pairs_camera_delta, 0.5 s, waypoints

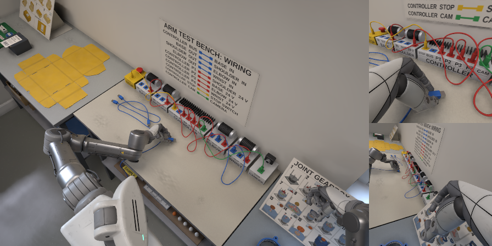R 417 284 964, -34 59 73, -7 -79 60, 10, tips 17 32 122, 18 70 124, 6 47 80, -11 43 71. L -80 80 1494, 59 48 65, 2 79 -61, 5, tips 16 -37 134, 17 -66 136, 7 -49 68, -11 -47 59. Base. Camera 2058, 0 -61 -79

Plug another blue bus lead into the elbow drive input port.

R: position x=+0 y=+0 z=+0 thumb thumb_x=+0 thumb_y=+0 thumb_z=+0 index index_x=+0 index_y=-1 index_z=+0 middle middle_x=+0 middle_y=+0 middle_z=+0 ring ring_x=+0 ring_y=+0 ring_z=+0 | L: grip=+11 thumb thumb_x=-1 thumb_y=+8 thumb_z=+0 index index_x=+0 index_y=-8 index_z=+0 middle middle_x=+0 middle_y=-1 middle_z=+4 ring ring_x=+0 ring_y=+2 ring_z=+5
